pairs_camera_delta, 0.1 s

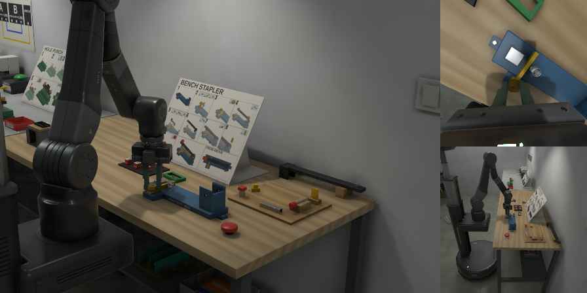R -199 110 1690, -2 95 30, 99 6 -13, 25. Base. Camera 668, 2 -95 -30

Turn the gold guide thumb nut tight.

position x=+0 y=-1 z=-1 rotation rx=-0.1 ry=+0.4 rz=+0.1 grip=-6 | base forward=+0 left=+0 turn_left=+0.0
